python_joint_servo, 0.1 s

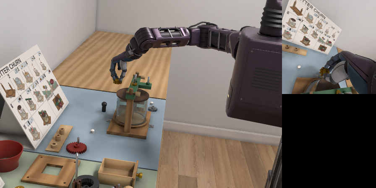R joints 72 62 -77 108 46 -76 71, 534 -286 230, 1 -1 -100, 93 -37 1, 13, tips 13 27 104, 20 52 106, 4 52 105, -8 35 48, -18 34 44. Torso joints 811. Base. Camera 157 967 710, 20 -90 -38, -96 -26 10
arm.servo_j([1.250, 1.087, -1.341, 1.882, 0.799, -1.318, 1.235])
arm.gripper.move(0.013)
arm.move_thumb(0.013, 0.027, 0.104)
arm.move_index(0.020, 0.052, 0.106)
arm.move_middle(0.004, 0.052, 0.105)
arm.move_ring(-0.008, 0.035, 0.048)
arm.move_little(-0.018, 0.034, 0.044)
torso.move(0.811)
base.move(0.000, 0.000, 0.000)

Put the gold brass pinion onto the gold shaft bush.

arm.servo_j([1.285, 1.238, -1.345, 1.931, 0.881, -1.267, 1.153])
arm.gripper.move(0.000)
arm.move_thumb(0.014, 0.042, 0.100)
arm.move_index(0.019, 0.044, 0.103)
arm.move_middle(0.005, 0.045, 0.102)
arm.move_ring(-0.008, 0.034, 0.048)
arm.move_little(-0.018, 0.035, 0.043)
torso.move(0.810)
